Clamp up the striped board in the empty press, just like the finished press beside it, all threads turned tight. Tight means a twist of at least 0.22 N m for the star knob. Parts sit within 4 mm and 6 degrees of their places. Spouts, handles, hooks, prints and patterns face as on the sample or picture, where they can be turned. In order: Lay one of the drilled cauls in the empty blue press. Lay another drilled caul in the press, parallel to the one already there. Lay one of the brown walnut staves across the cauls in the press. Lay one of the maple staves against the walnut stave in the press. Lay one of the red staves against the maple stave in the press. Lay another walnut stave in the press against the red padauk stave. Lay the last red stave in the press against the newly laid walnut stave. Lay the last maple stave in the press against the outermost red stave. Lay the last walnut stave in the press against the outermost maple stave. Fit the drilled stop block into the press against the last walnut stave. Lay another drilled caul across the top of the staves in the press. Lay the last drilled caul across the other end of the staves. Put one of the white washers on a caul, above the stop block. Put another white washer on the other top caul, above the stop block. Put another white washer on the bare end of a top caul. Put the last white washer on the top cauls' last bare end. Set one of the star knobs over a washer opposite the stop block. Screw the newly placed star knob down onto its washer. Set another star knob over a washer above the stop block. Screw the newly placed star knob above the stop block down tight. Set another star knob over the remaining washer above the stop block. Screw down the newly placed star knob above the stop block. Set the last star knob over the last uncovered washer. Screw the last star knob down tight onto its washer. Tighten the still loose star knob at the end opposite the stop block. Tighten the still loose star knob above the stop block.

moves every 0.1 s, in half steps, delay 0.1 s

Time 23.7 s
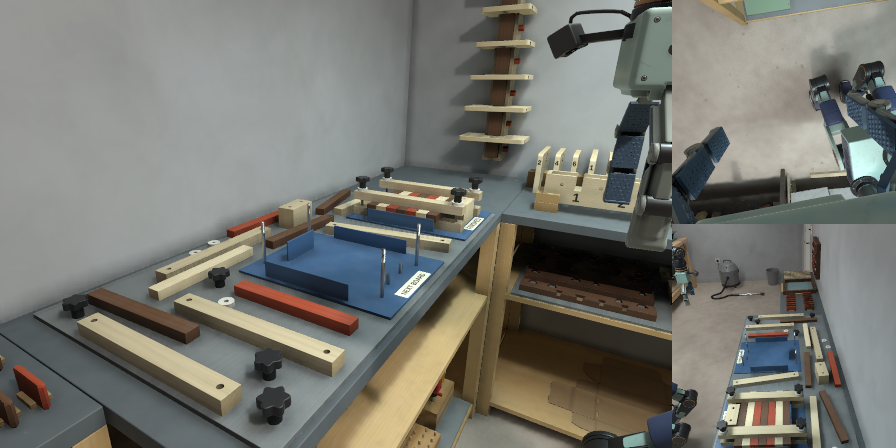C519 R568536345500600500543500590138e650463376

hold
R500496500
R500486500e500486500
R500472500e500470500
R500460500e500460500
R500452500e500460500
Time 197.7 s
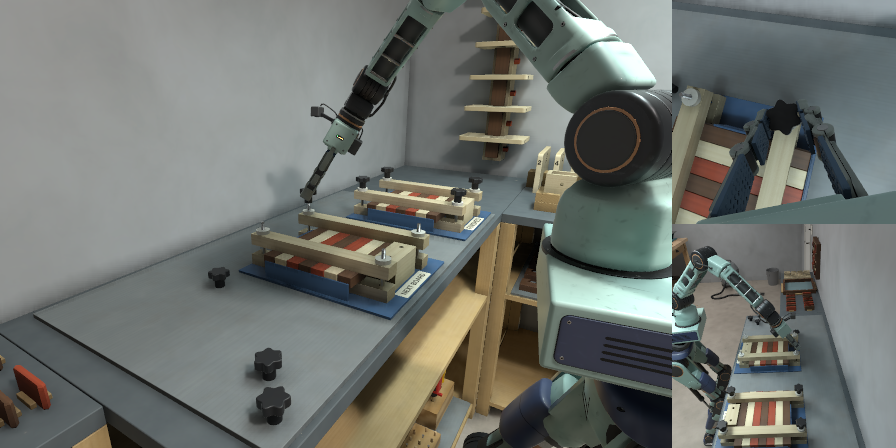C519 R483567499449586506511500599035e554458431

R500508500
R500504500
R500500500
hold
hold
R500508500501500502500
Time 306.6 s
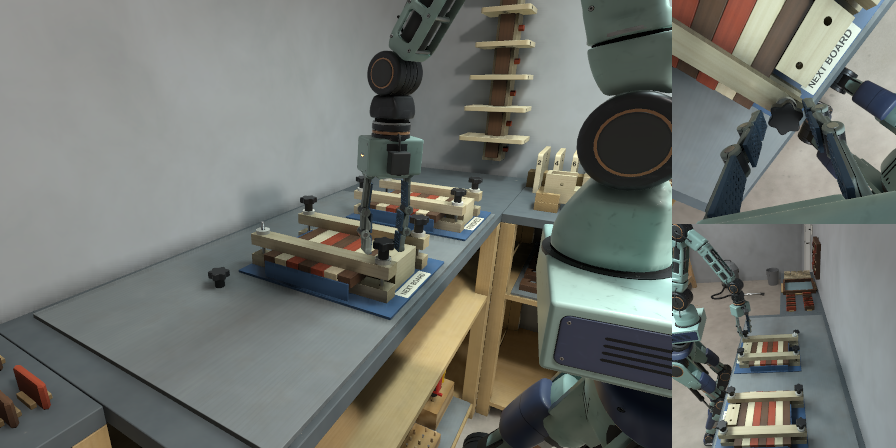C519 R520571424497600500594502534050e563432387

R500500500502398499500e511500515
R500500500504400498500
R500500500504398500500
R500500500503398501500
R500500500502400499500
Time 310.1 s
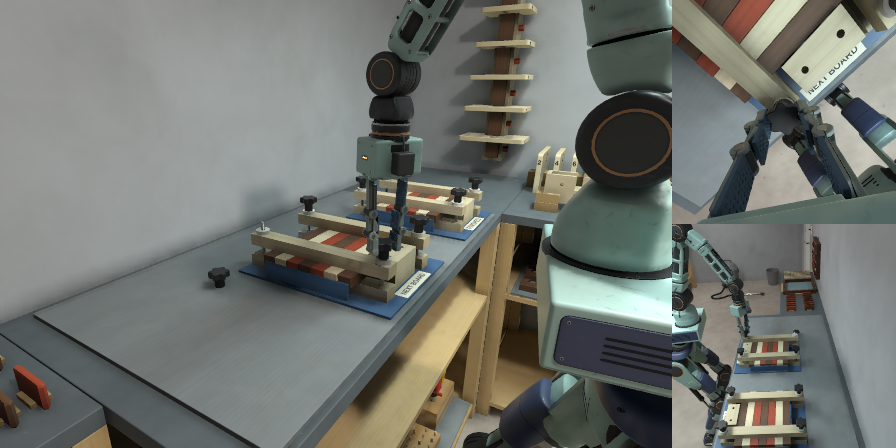C519 R520571424499600501596501527035e562432387

hold
hold
hold
R497500499498500505515
hold
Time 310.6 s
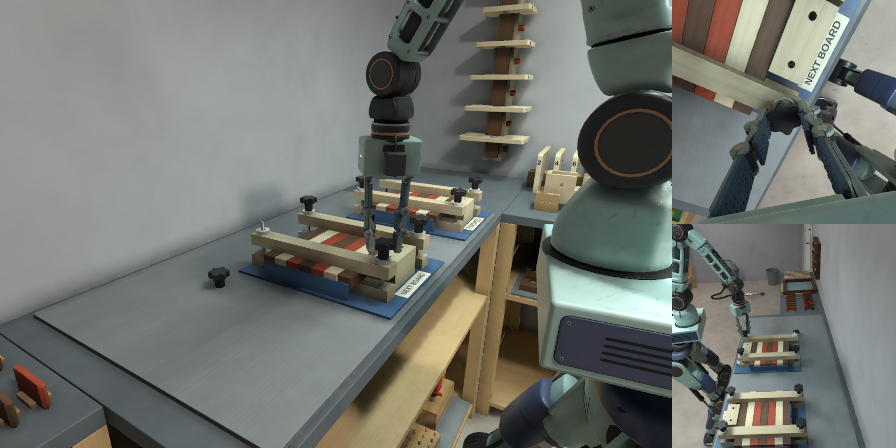C519 R520571424499600501599501510035e562432387

hold
hold
R500490500
R500472500
R491458504500496500500
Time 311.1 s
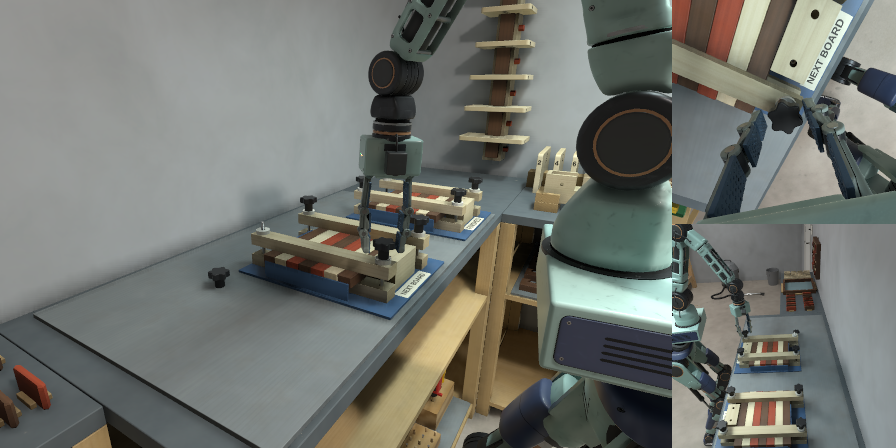C519 R520569424497600500599503510050e565432385

R474454506499492498500
R447466509499488498500
R419482515502482499500
R404496519502478499500
R402508520499476498500
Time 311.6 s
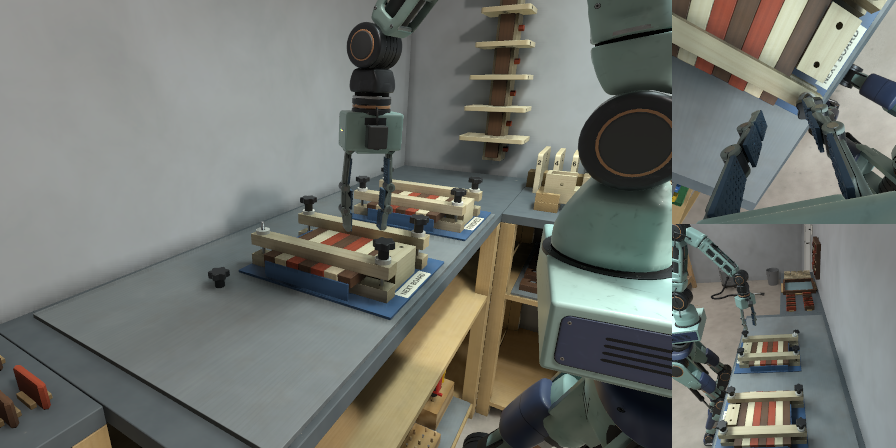C519 R509560426497600500598502520050e562432386

R404516519499476498500
R402522520500476500500
R404524519501476502500
R404524519501478502500
R404524519501478502500
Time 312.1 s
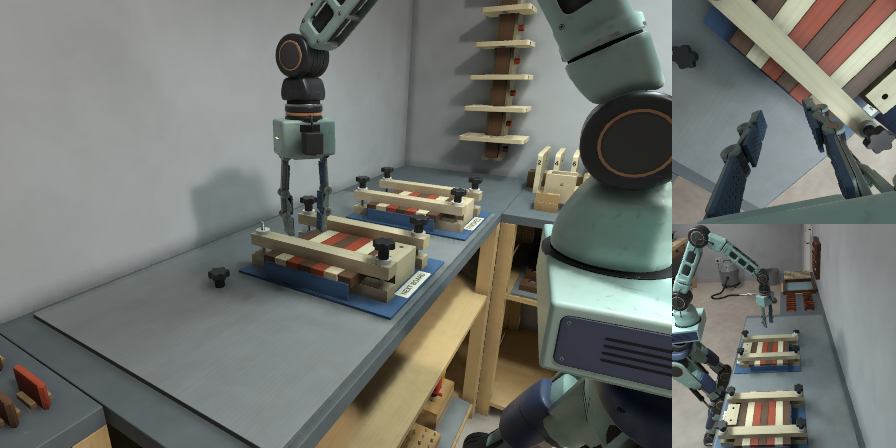C519 R479566432500600499590501543050e538445397

R404526519503476501500
R405528521503476501500
R404530519501478502500
R408530519501478502500
R412532518503480501500
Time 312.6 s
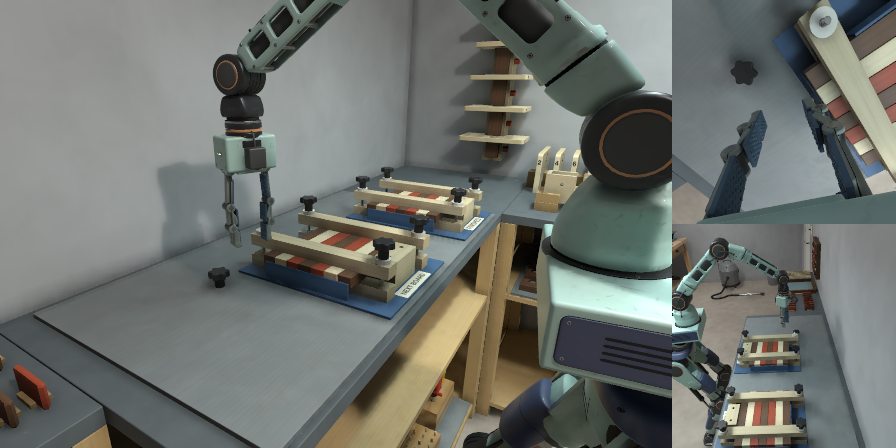C519 R455572437501600499580500560050e524459403

R429532513501484502500
R457532507501490502500
R481522506501496502500
R493508503501498502500
hold
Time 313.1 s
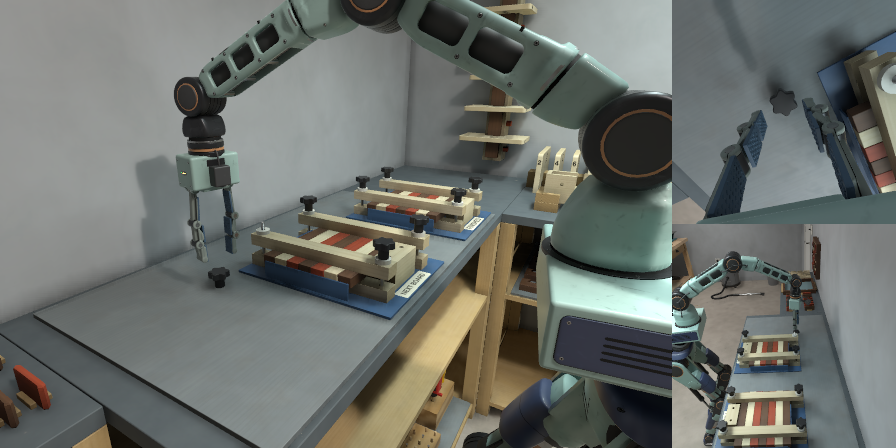C519 R440581440501600500571499570050e512476407

hold
R500500500
R500510500500500500503
R502524499
R503538501
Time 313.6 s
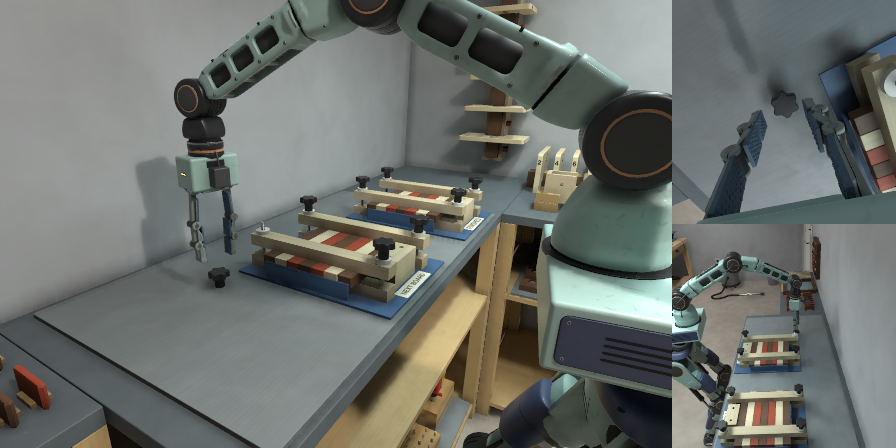C519 R440582440501600500571500570053e512477407

R503548501501502502500
R500546500
R500534500
R500520500
hold
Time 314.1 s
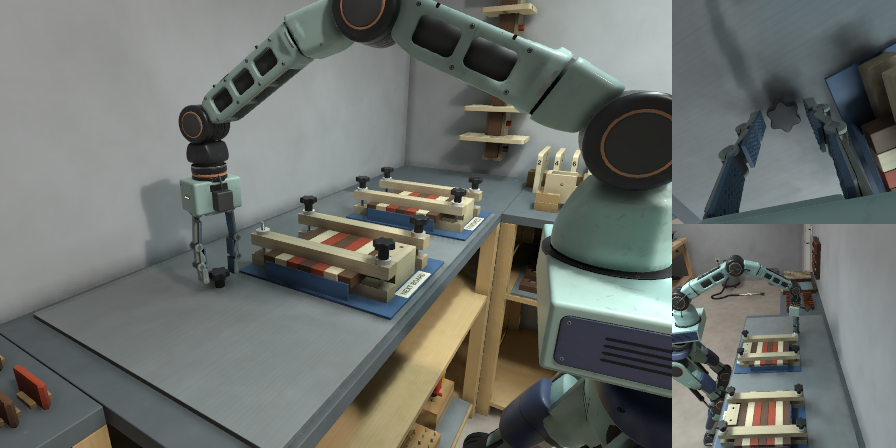C519 R440592440500600500572500570053e510480408

hold
hold
R500500500500500500460
R500500500500500500460
R500500500500500500460
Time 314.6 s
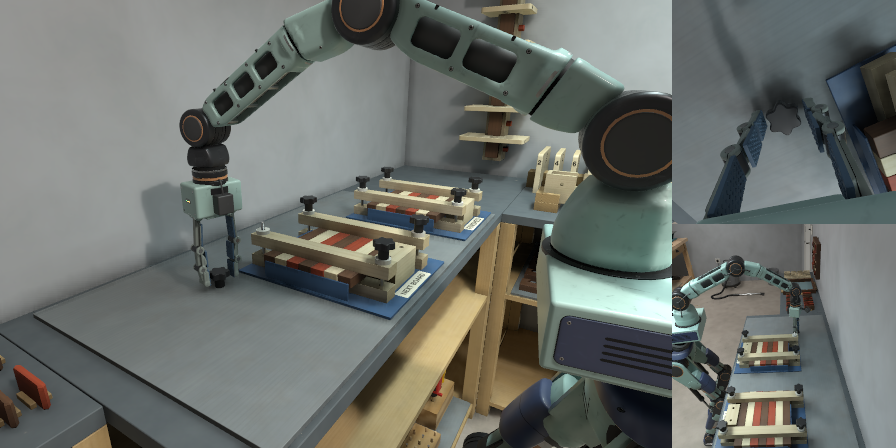C519 R440593440500600500572500570039e510481408

R500500500500500500461
hold
hold
R501488502500498500500
R505468507500494500500
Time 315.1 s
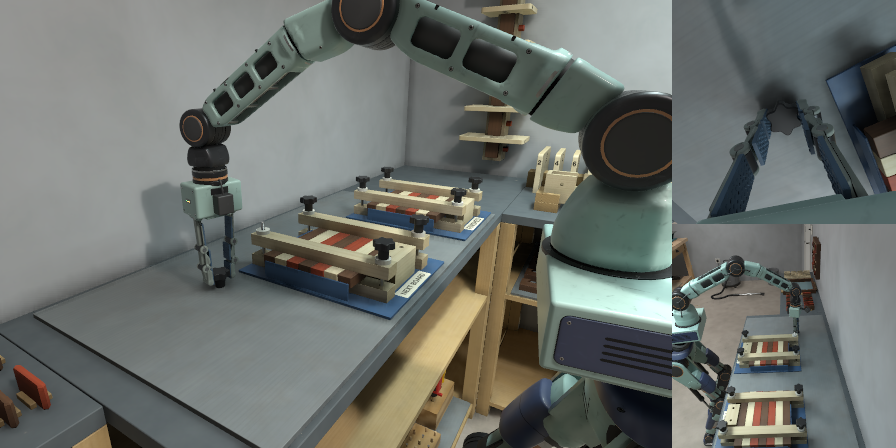C519 R440593440500600500572500570035e510481408

R515446520500488500500
R530428535500478500500
R539416546499472498500
R542414552499470498500e547458528
R544422553500468500500
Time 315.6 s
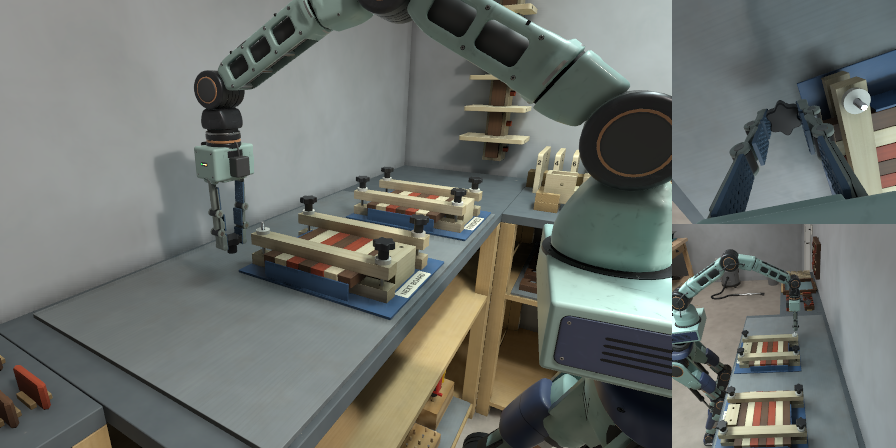C519 R447575449500600500558500582035e517471410

R548434558500466500500
R544452553499466498500
R535472548500472500500
R524498531500480500500
R513518514
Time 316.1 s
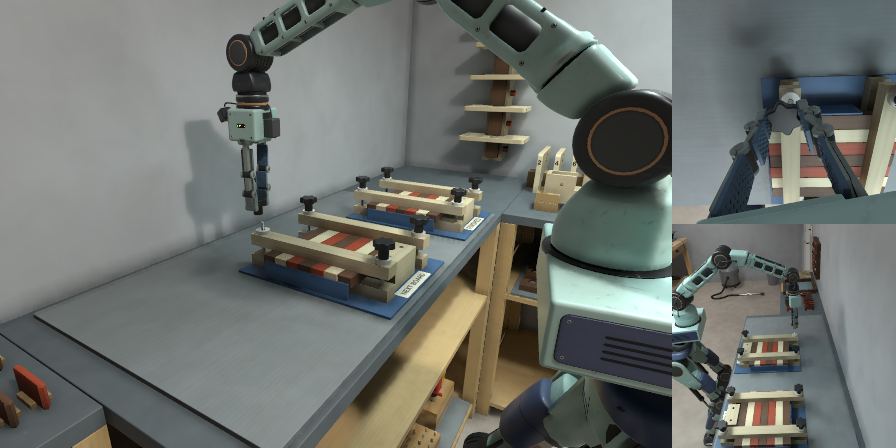C519 R459562463499600500530501595035e529464418

R504522505
R500512500
hold
hold
hold
R500506500501498502500
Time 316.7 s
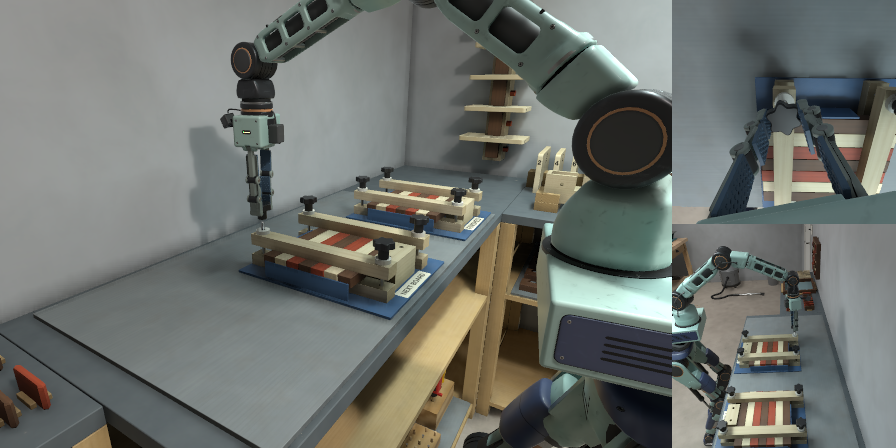C519 R459565464499600500530500596035e529465419

R500512500
R500514500501500502500
R500512500
R500506500
hold
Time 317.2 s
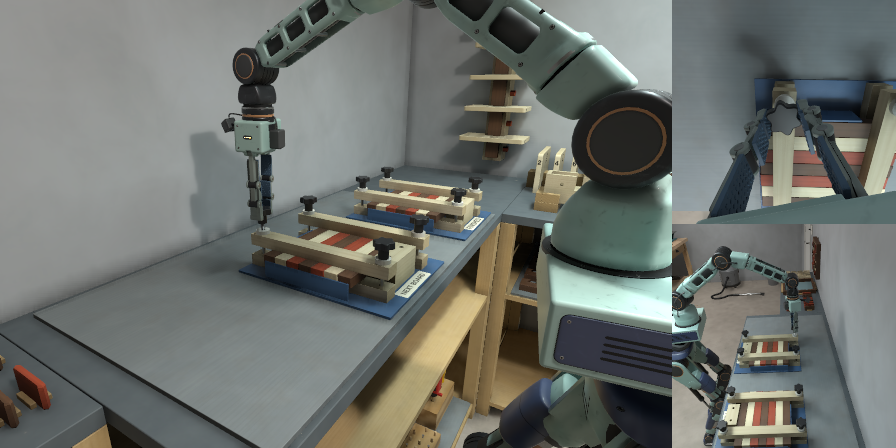C519 R459568464498600500529500596035e529465419

hold
R500508500501500502500
R500516500501506502500
R500512500498544501500
R500506500498582501500
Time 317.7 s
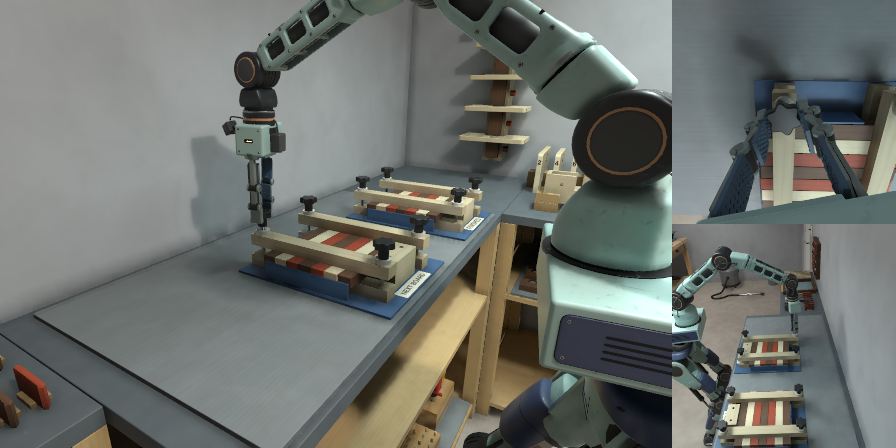C519 R459569464497600501531500595035e529465419

R500500500499600503500
R500502500497604503500
R500502500495602504500
R500502500495602504500
R500502500495602504500
